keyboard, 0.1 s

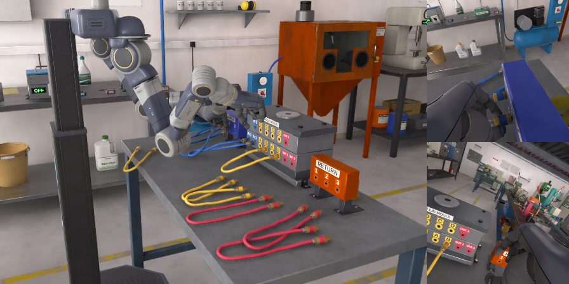R 127 338 1253, 26 90 34, 91 -35 23, 20, tips 15 23 124, 16 71 126, 6 44 74, -10 40 66, -21 39 59. L 53 513 1802, 38 89 26, 55 1 -83, 2, tips 12 -37 124, 15 -62 126, 7 -45 63, -10 -43 56, -22 -42 51. Base. Camera 1445, 0 31 95, 100 0 0

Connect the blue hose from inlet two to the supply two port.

R> x1 L> d2 f1 x2
